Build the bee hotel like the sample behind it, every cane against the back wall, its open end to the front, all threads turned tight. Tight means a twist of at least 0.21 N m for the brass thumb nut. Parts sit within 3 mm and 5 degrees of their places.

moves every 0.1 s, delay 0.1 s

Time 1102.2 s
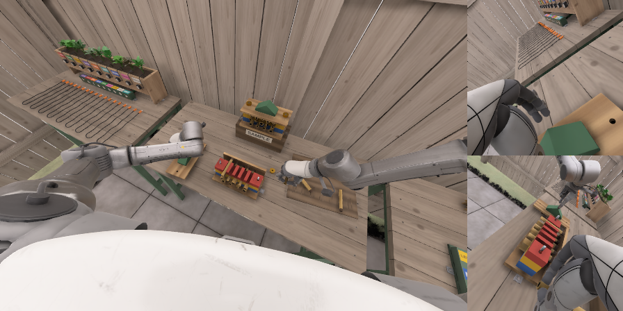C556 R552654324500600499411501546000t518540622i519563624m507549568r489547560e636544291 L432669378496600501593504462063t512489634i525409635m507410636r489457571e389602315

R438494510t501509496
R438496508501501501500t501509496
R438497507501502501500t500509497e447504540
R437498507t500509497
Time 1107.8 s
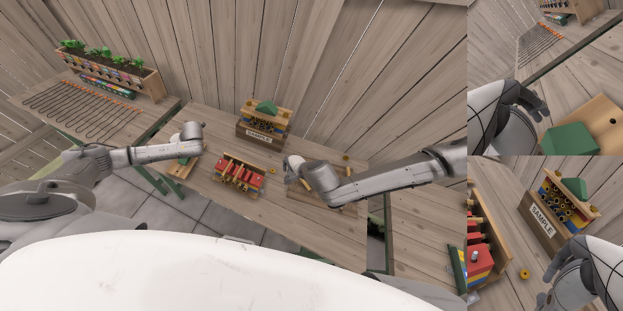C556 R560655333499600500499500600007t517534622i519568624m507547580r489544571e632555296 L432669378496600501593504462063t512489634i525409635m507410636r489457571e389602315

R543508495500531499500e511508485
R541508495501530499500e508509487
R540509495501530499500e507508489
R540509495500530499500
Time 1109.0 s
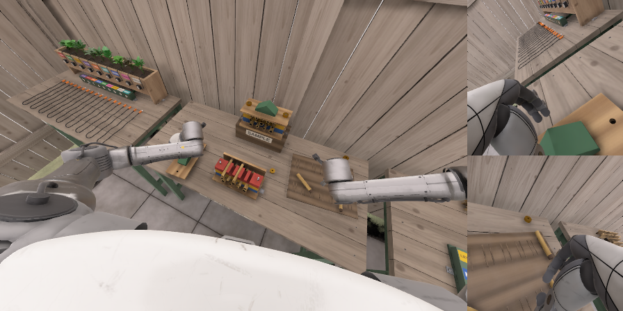C556 R610665328499600500596501527007t517534622i519568624m507547580r489544571e642561280 L432669378496600501592504462063t512489634i525409635m507410636r489457571e389602315

R539507495499530499500e501501498
R539508495500530500500e500500500
R537511495500528499500
R533521495500525499500
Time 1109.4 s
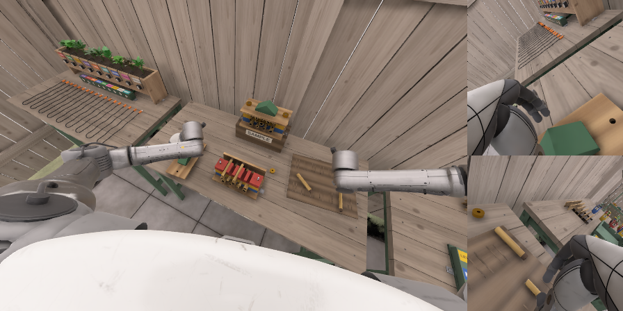C556 R626669326499600501599501484007t517534622i519568624m507547580r489544571e643562278 L432669378496600501592504462063t512489634i525409635m507410636r489457571e389602315

R525528496500520500500
R513528498500511500500
R504521499
R499511500
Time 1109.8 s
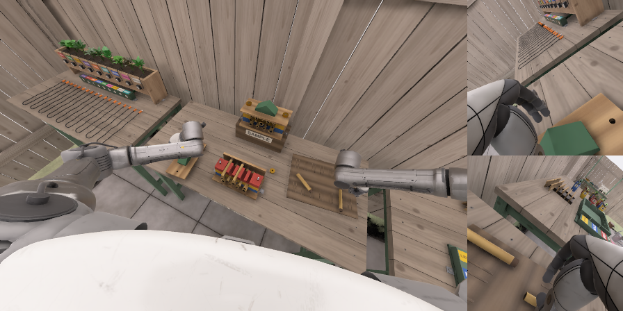C556 R635680325499600500592500461007t517534622i519568624m507547580r489544571e641568278 L432669378496600501592504462063t512489634i525409635m507410636r489457571e389602315

hold
hold
hold
hold
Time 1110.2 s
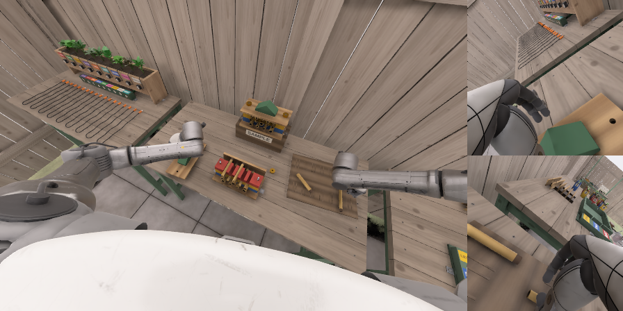C556 R635682325500600500592500461007t517534622i519568624m507547580r489544571e640571279 L432669378496600501592504462063t512489634i525409635m507410636r489457571e389602315

hold
R498499499
hold
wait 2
R499506500
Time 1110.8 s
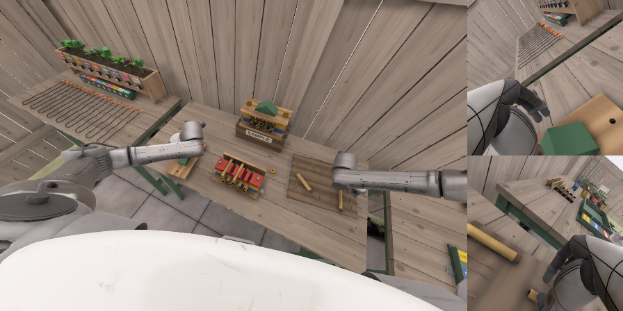C556 R634682325500600500592500462007t517534622i519568624m507547580r489544571e640571279 L432669378496600501592504462063t512489634i525409635m507410636r489457571e389602315

R499514500
R499518500e491513509
R500517499
R499511499
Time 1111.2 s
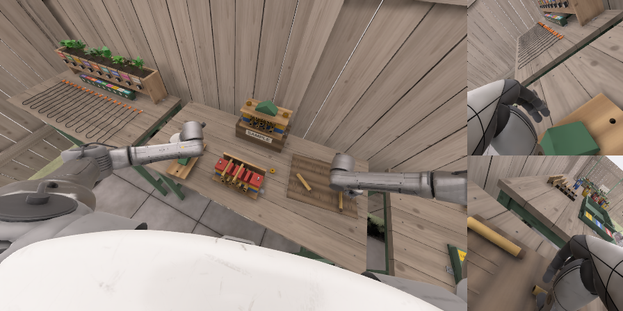C556 R634687326500600500592500461007t517534622i519568624m507547580r489544571e639574280 L432669378496600501592504462063t512489634i525409635m507410636r489457571e389602315

hold
R500499499
Rt500502500i499498500
Rt501505500i500495500
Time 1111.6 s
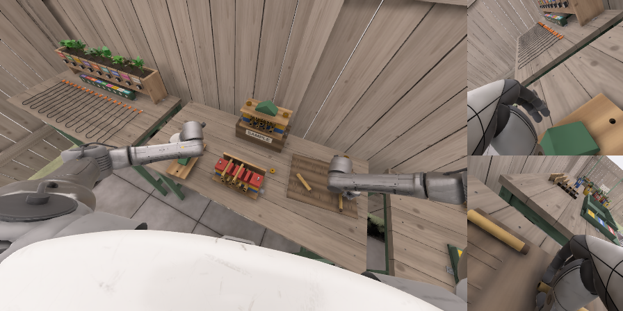C556 R634690326500600500592500462007t517534622i519568624m507547580r489544571e638576281 L432669378496600501592504462063t512489634i525409635m507410636r489457571e389602315

hold
Rt501505500i501495500
Rt500501500
Rt500503499i500496498
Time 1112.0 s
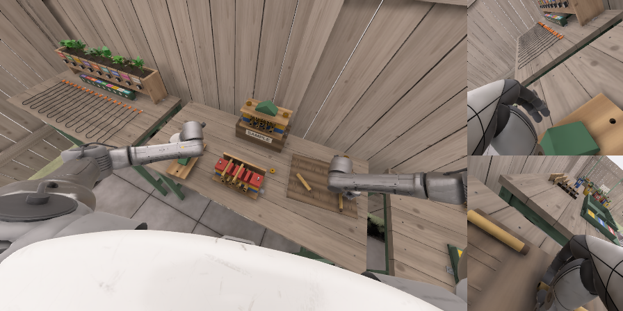C556 R634690326500600500592500462001t518538622i519564624m507547580r489544571e638576281 L432669378496600501592504462063t512489634i525409635m507410636r489457571e389602315

Rt501507497i501493496m500500497r500500497
Rt501510496i502490495
Rt501510497i502491496m500500496r500500497
Rt501510497m500500497r500500497
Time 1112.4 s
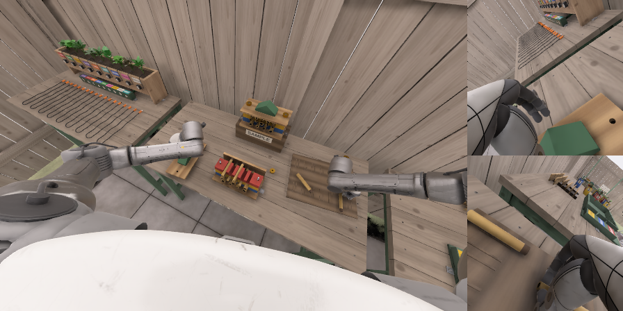C556 R634690326500600500592500462000t518539622i519562623m507547578r489544569e638576281 L432669378496600501592504462063t512489634i525409635m507410636r489457571e389602315

Rt501509497m500500497r500500497
Rt501509497m500500497r500500497
Rt501509497m500500497r500501497
R500497499
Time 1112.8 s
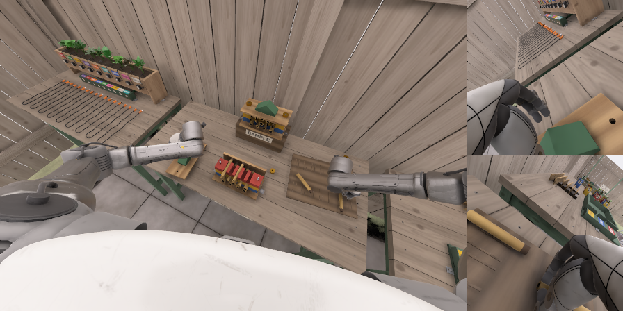C556 R634690326500600500592500462000t518539622i519562624m507547574r489544565e638576281 L432669378496600501592504462063t512489634i525409635m507410636r489457571e389602315

R500488499t501509497m500500497r500501497
R498476499500498500500
R490465499500492500500t501509497m500500497r500501498
R481461499500485500500
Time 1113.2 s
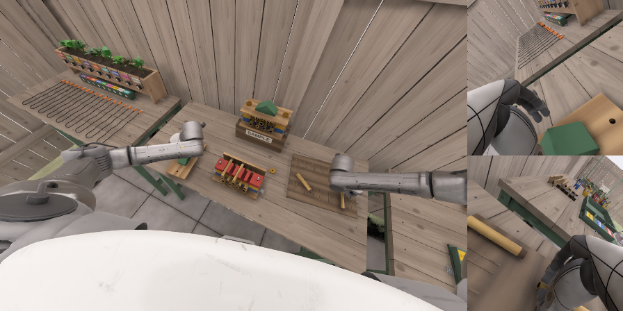C556 R634685326500600500593500462000t518539622i519562624m507547570r489545562e639573280 L432669378496600501592504462063t512489634i525409635m507410636r489457571e389602315

R471468500500477500500t501509497m500501498r500501499e505480500
R465480500499471500500e500488505
R462487500499469500500e498496505
R462489500500469500500e498498504
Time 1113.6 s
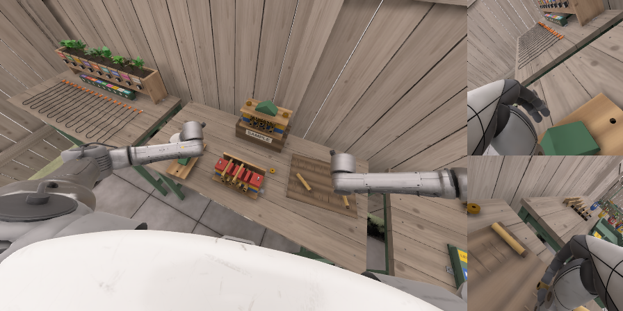C556 R624673326500600500600500492000t518539622i519562624m507548568r489546561e642565279 L432669378496600501593504462063t512489634i525409635m507410636r489457571e389602315

R462489499500469500500e498498504
R462489499500469501500e499495504
R462488499500469501500e498495505
R462488499500469501500e498495505
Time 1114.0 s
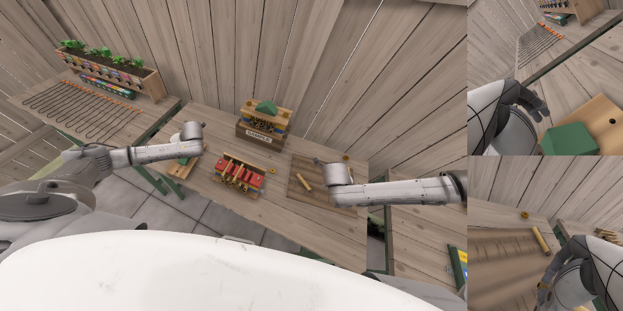C556 R608668326501600500593499536000t518539622i519562624m507548568r489546561e641563280 L432669378496600501592504462063t512489634i525409635m507410636r489457571e389602315

R462489500500469501500e498494506
R462489500501469501500e497494507
R462489499500469501500
R462488499500468501500
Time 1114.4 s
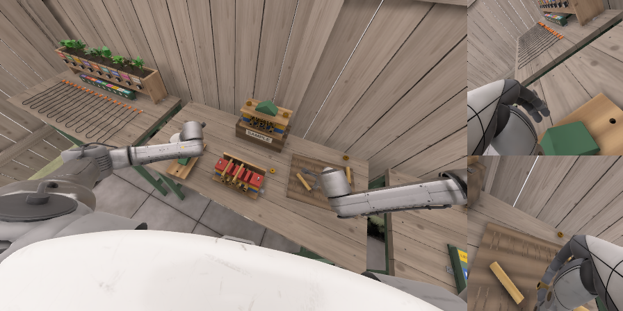C556 R592664327501600500568500573000t518539622i519562624m507548568r489546561e641561283 L432669378496600501592504462063t512489634i525409635m507410636r489457571e389602315

R462488500500468501500e496491508
R462488500500469501500e495490510
R462489500500469501500e497494506
R462489500500469501500e498498503
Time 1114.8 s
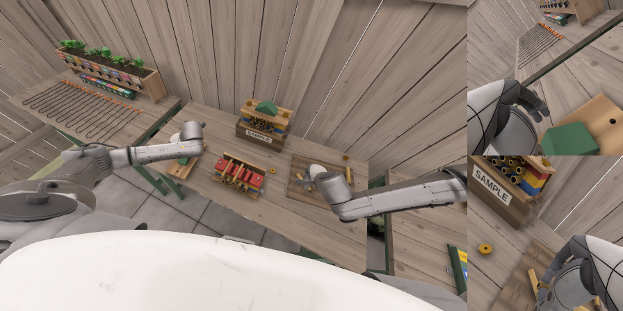C556 R576659327501600500529500596000t518539622i519562624m507548568r489546561e639558286 L432669379496600501592504462063t512489634i525409635m507410636r489457571e389602315

R461489499500469501500
R460490499500469501500
R456491499500468500500e486489522
R452492500500468500500e480489528
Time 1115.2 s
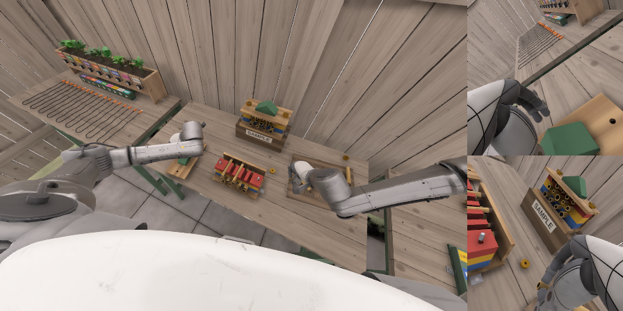C556 R560655327501600500484500599000t518539622i519562624m507548568r489546561e637556289 L432669379496600501592504462063t512489634i525409635m507410636r489457571e389602315

R447493499499469501500e474489533
R443495498499469501500e466492537
R439497497499469501500e458494540
R438500497500469501500e452496540
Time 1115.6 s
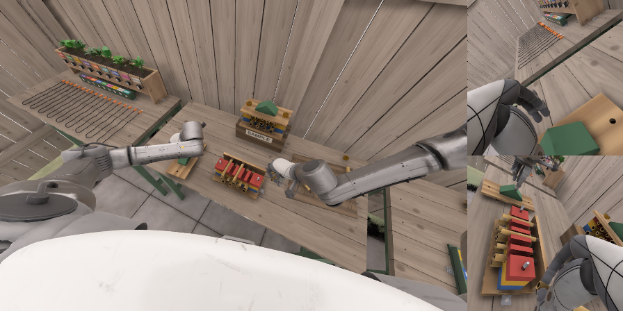C556 R539652326501600500442500582000t518539622i519562624m507548568r489546561e626552303 L432669378496600501592504462063t512489634i525409635m507410636r489457571e389602315

R444512497500473501500
R455524498500478500500
R473529499499487501500
R490526499
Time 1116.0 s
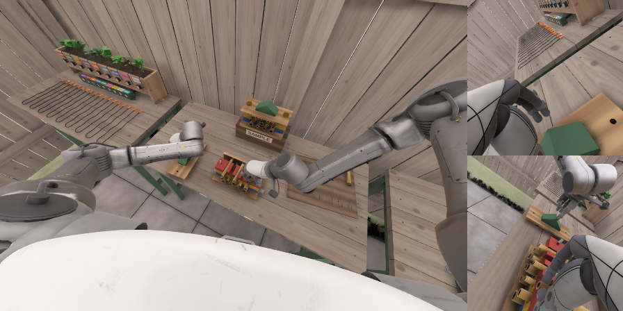C556 R517657325501600500415501553000t518539622i519562624m507548568r489546561e608554317 L433669378496600501593504462063t512489634i525409635m507410636r489457571e390602315

R500516499500500501500
hold
hold
hold
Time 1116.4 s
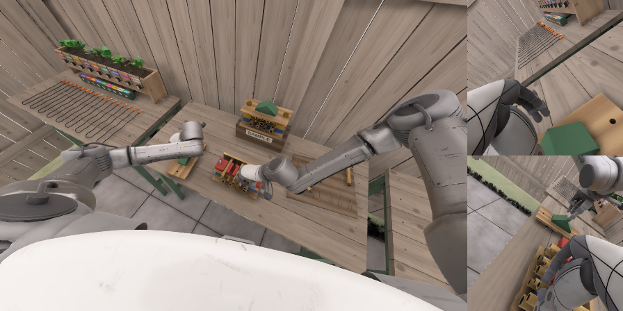C556 R513664325500600500413500550000t518539622i519562624m507548568r489546561e605561317 L432669378496600501592504462063t512489634i525409635m507410636r489457571e389602315

R501507500502502499500
R503513501503503499500
R504513502502503499500
R505509505t502507498i501493497m500501500
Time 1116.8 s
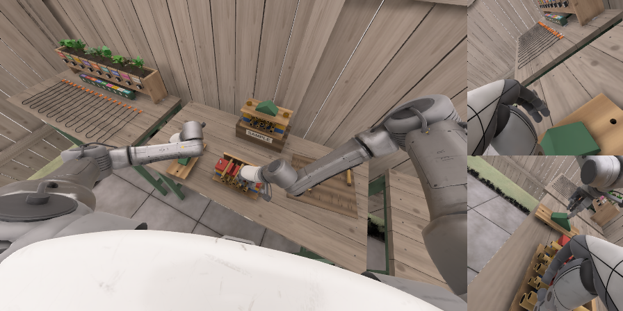C556 R514667326501600502414500552000t518539622i519562624m507548568r489546561e606564316 L433669378496600501593504462063t512489634i525409635m507410636r489457571e390602315

R503505504t500502499i500498499m500501500
Rt500499500i500501500m500499500
Rm500499500
Rt500499500i500501500
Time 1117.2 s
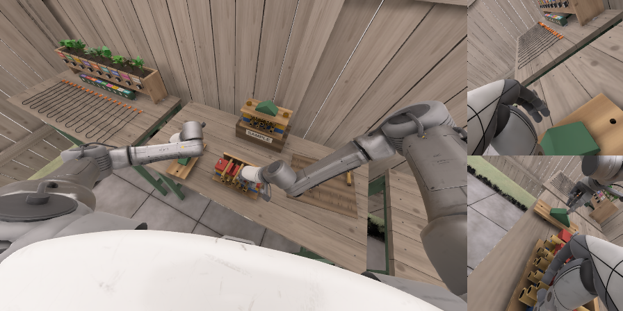C556 R515670327502600502415500553001t518538622i519563624m507549568r489546561e606567316 L432669378496600501593504462063t512489634i525409635m507410636r489457571e389602315

Ri500501500
Rt500497500i500503500
hold
hold
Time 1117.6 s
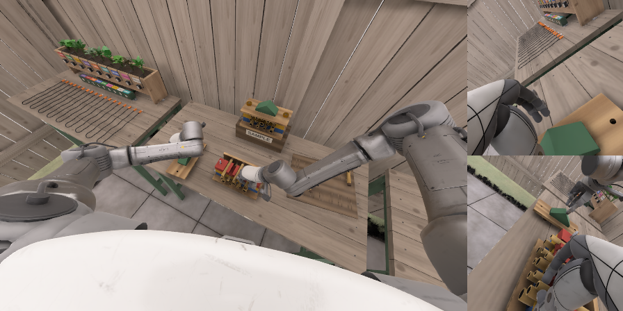C556 R515670328502600502415500553003t517537622i519565624m507548568r489546561e606567316 L432669378496600501593504462063t512489634i525409635m507410636r489457571e389602315

Ri499501500m500499505r500498505
Rm500499506r500499506
Rm500501508r500499507
Rm500500507r500499506
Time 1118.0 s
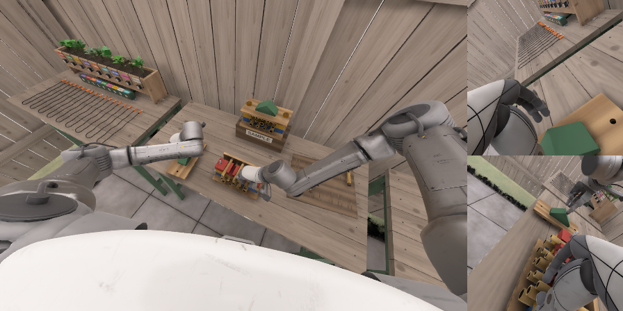C556 R515670328502600502415500553006t517535622i519567624m507547572r489545564e606567316 L432669378496600501593504462063t512489634i525409635m507410636r489457571e389602315

Rm500500506
Rr500499503
hold
hold
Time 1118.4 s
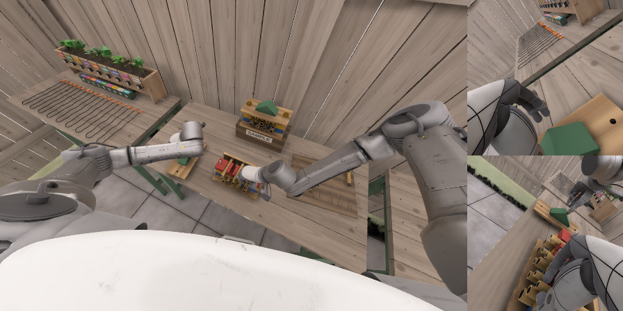C556 R515670328502600502415500553006t517535622i518567624m507547580r489543571e606567316 L432669378496600501593504462063t512489634i525409635m507410636r489457571e389602315

R501499498
Re499498501
hold
hold
hold
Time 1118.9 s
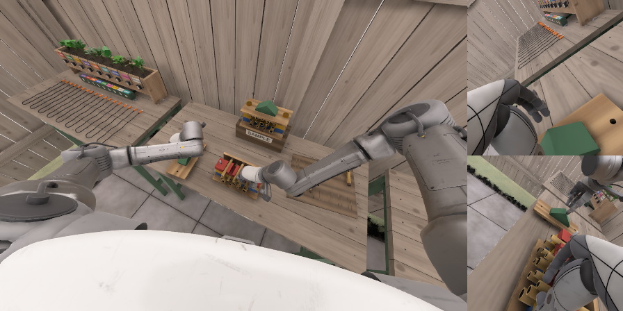C556 R515670327502600502415500553006t517535622i518567624m507547580r489543571e606566316 L432669378496600501593504462063t512489634i525409635m507410636r489457571e389602315

R501490499
R501479499
R500474499
R500475498e500477504
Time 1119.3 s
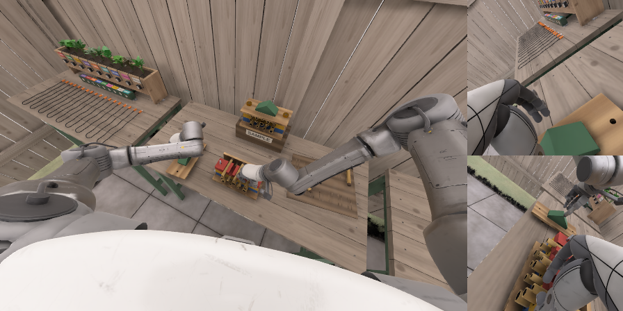C556 R515664327502600503415500553006t517535622i518567624m507547580r489543571e606563316 L432669378496600501593504462063t512489634i525409635m507410636r489457571e389602315

R500484498e499484503
Re498493502
hold
hold
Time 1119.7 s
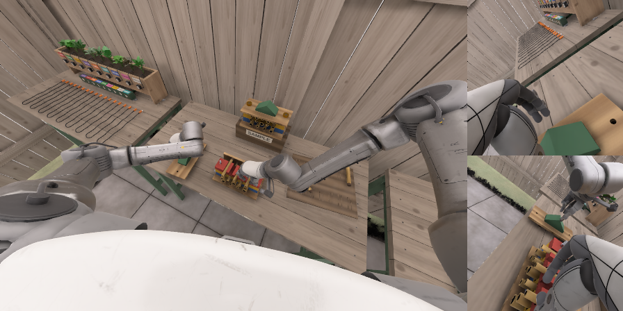C556 R515659327502600502415500553006t517535622i518567624m507547580r489543571e606556318 L433669378496600501592504462063t512489634i525409635m507410636r489457571e389602315

R501499499
Rt499496503i499505504
Rt497485510i498519511
Rt494468512i498535511
Rt493463508i499538505
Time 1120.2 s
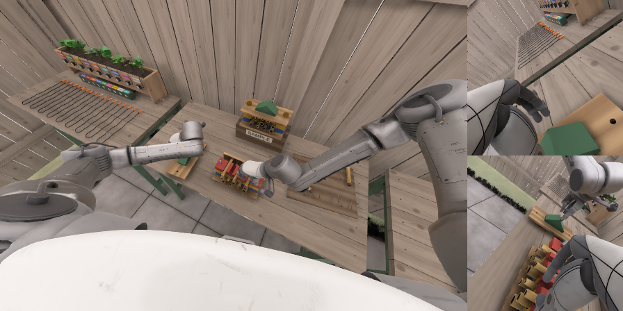C556 R515659327502600502415500553014t516531626i517574629m507547580r489543571e606556318 L432669378496600501593504462063t512489634i525409635m507410636r489457571e389602315

Rt495469501
hold
hold
Ri500501500
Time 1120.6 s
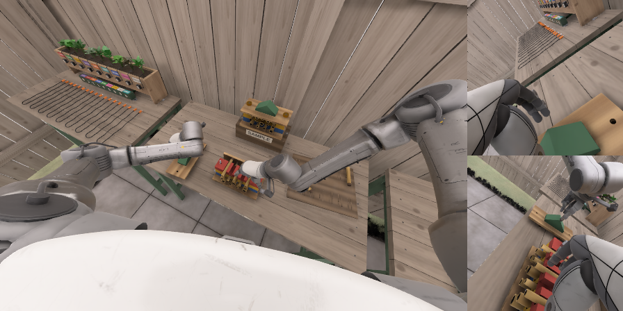C556 R515659327502600502415500553071t509492634i516611634m507547580r489543571e606556318 L432669378496600501593504462063t512489634i525409635m507410636r489457571e389602315

hold
hold
hold
R500488498
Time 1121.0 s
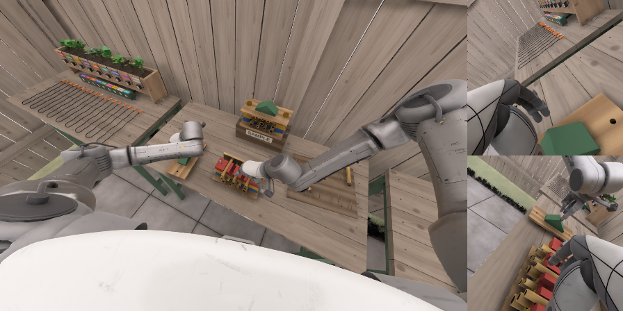C556 R515659327502600502415500553073t509490633i516612634m507547580r489543571e606556318 L432669378496600501593504462063t512489634i525409635m507410636r489457571e389602315

R500478497t500501501i500499501
R500475494500501500500
R502479492500502500500t500504501
R507487495500504500500t500503501i500497501
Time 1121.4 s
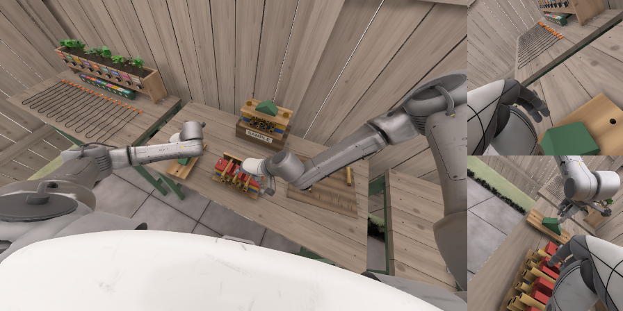C556 R515652326502600502415500553072t509490633i516611635m507547580r489543571e607550318 L432669378496600501593504462063t512489634i525409635m507410636r489457571e389602315

R512494499500506500500t500504501i500492502e508497495
R514499501500507501500t500498500i500495501e512498493
R514500501500506501500t500501499i500495500e511500493
R514500502500506500500t500502499i500498499e513500492
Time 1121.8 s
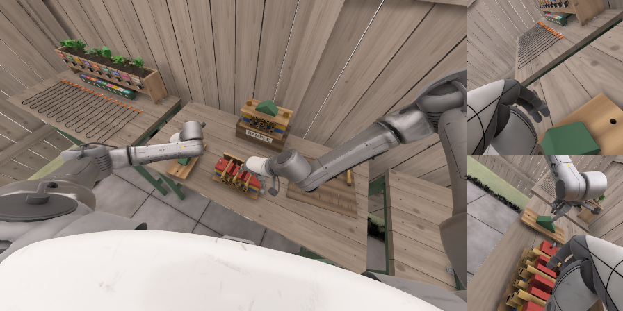C556 R519649326502600502420500559065t509494634i516605636m507547580r489543571e610548316 L432669378496600501593504462063t512489634i525409635m507410636r489457571e389602315

R514499502500506500500t501505500i500497500e512500492
R514499502500506500500t501504500i500496500
R514499502500506500500t501505500i500495500
R514500502500507500500t501505500
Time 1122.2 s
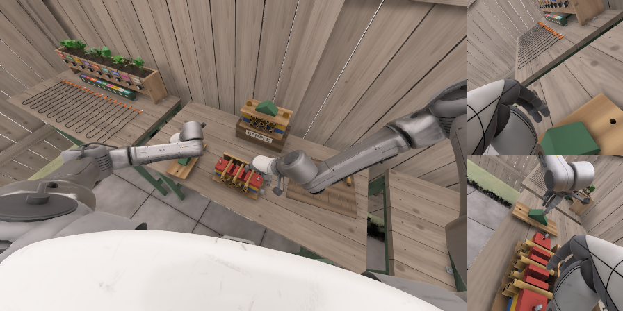C556 R524649327501600502425500566061t510497634i516601636m507547580r489543571e615549312 L432669378496600501593504462063t512489634i525409635m507410636r489457571e389602315

R514499502501507500500t501505500i500496500
R514499502501506500500t501505500i500495500
R514499502500506500500t501505500i500495500
R514500502500506500500t501505500i500495500
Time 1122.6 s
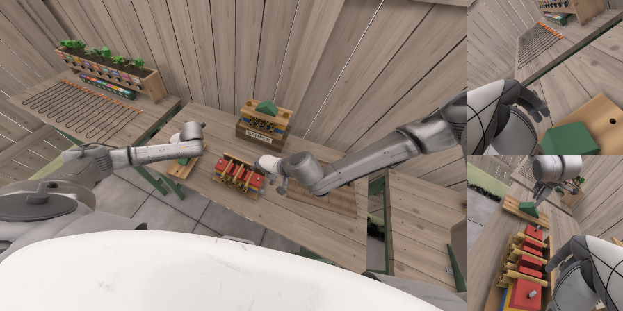C556 R530649328501600502432499573052t511503634i516595635m507547580r489543571e620549309 L432669378496600501592504462063t512489634i525409635m507410636r489457571e389602315

R514500502500507500500t501505500i500495500
R514500502500506500500t501505500i500495500
R514499502500506500500t501505500i500495500e507496494
R514499502500506500500t501504500i500495500
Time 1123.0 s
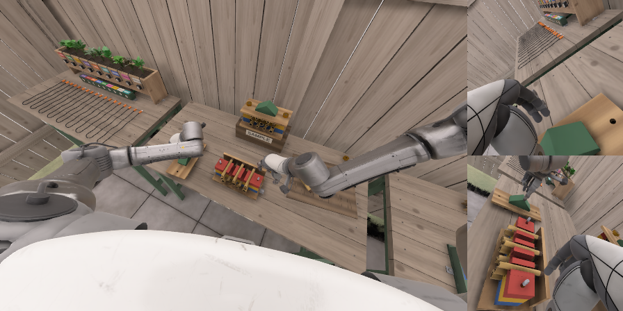C556 R536650330501600502439499579042t512509634i516589635m507547580r489543571e624550305 L432669378496600501592504462063t512489634i525409635m507410636r489457571e389602315

R513499502500507500500t501505500i500495500
R513499502501507500500t501507500i500495500
R513499502501506500500t501504500i500495500
R514500501500506500500t501505500i500495500
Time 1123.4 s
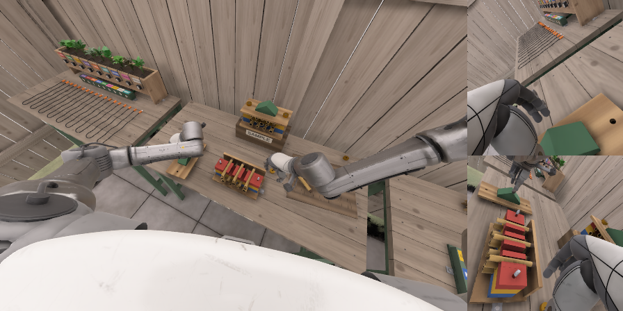C556 R541649331501600502446499584033t513515634i516583635m507547580r489543571e627549302 L432669378496600501592504462063t512489634i525409635m507410636r489457571e389602315

R514500502500506500500t501507500i500495500
R514499502500506500500t501504501i500498500
R514499502500507500500t500502500i500494499
R515500502500509500500t500499500i500499500e504500495
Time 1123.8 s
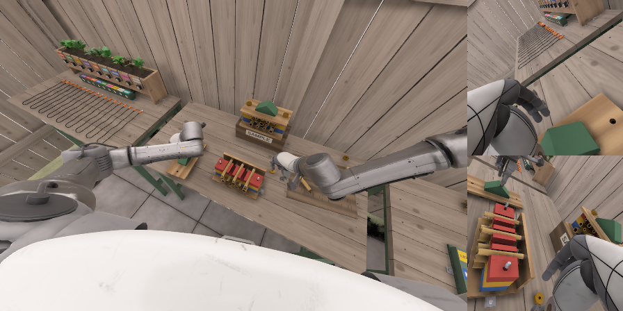C556 R547649332501600502454499589024t514522634i517578635m507547580r489543571e630549298 L432669378496600501592504462063t512489634i525409635m507410636r489457571e389602315

R517502504500512500500t501502500i500496500e503501496
R521504506501518500500t501504500i500497500e504505495
R524507507501523500500t501506500i500496500
R525510508501528500500i500496500
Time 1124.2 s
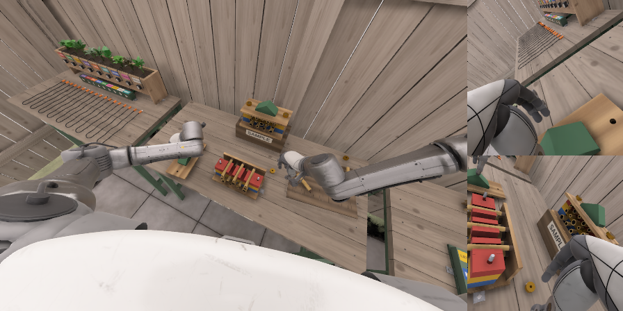C556 R554650335501600502471499596021t514524634i517574635m507547580r489543571e633550296 L432669378496600501593504462063t512489634i525409635m507410636r489457571e389602315

R524512510501531500500t501504500
R524513510501532500500t501504500e494519504
R523513509501532500500e493516506
R523512509501532499500t500503499i500496499e491517507
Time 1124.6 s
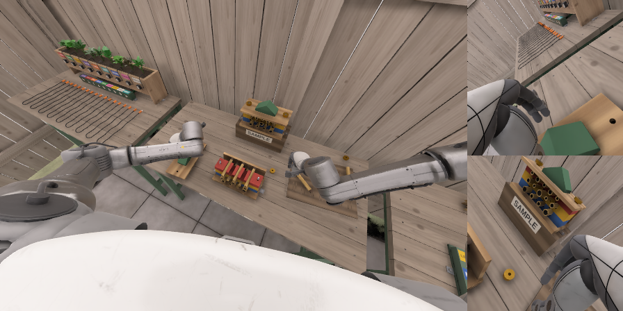C556 R564655339501600502513498599014t515529634i517571635m507547580r489543571e633557294 L432669378496600501592504462063t512489634i525409635m507410636r489457571e389602315

R523513509501532499500t500500501i500499500e491517507
R523513510501532499500t500501500i500498500
R523513510501532499500t500506499i500494499m500500499r500500499
R523512509501532499500t500502500i499500500m500500501r500500501
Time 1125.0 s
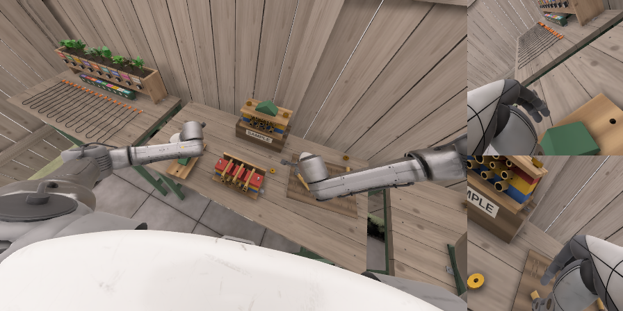C556 R575661343502600502555497583011t515531634i517569635m507547580r489543571e630564296 L432669378496600501592504462063t512489634i525409635m507410636r489457571e389602315

R523514509501531499500t500499500i499502500e489517506
R521522509501529499500r500500501e486519508
R517530507501525499500t500498500
R511532504501516499500
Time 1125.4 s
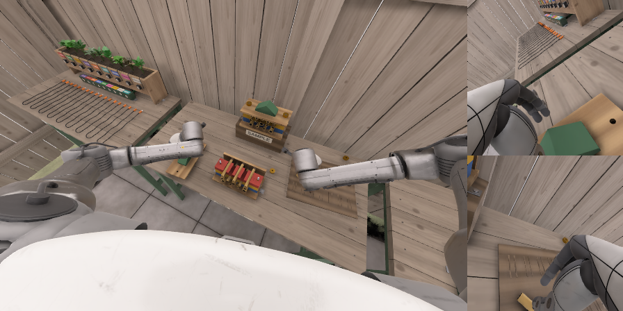C556 R584668347503600502586497551010t516532634i516569635m507547581r489543572e627571298 L432669378496600501592504462063t512489634i525409635m507410636r489457571e389602315

R504528501
R501516499
R500505499500500500500
hold
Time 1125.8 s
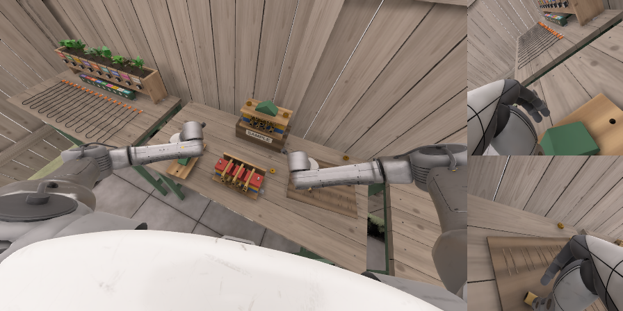C556 R587679348504600502592496539011t515531634i516569635m507547581r489543572e623580298 L432669378496600501592504462063t512489634i525409635m507410636r489457571e389602315

hold
R499506499500498500500
R499514499e494507502
R499519499501498500500e493510502
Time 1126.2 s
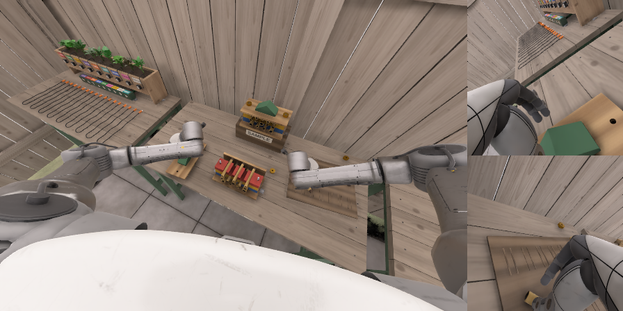C556 R587680348504600501592496539011t515531634i516569635m507547581r489543572e622581298 L432669378496600501593504462063t512489634i525409635m507410636r489457571e389602315

R500517499
R500511498
hold
hold
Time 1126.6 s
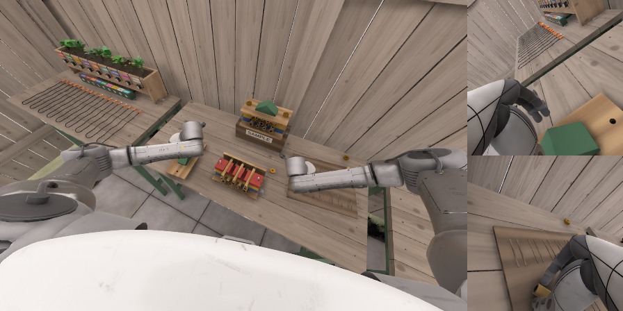C556 R587687348504600502591496541010t515532634i516569635m507547581r489543572e620584298 L432669378496600501592504462063t512489634i525409635m507410636r489457571e389602315

Rt500501500i500499500
Rt501504500i501496500
hold
Ri500496500
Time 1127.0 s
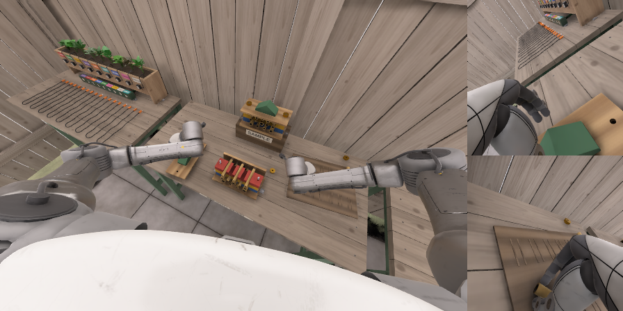C556 R586687348504600502591496541009t516532634i517568635m507547581r489543572e620584298 L432669378496600501593504462063t512489634i525409635m507410636r489457571e389602315

Rt500503500i500496500
Ri500497499m500500499
Rt501510497i502490496m500500497r500500497
Rt501518494i503483493m500500496
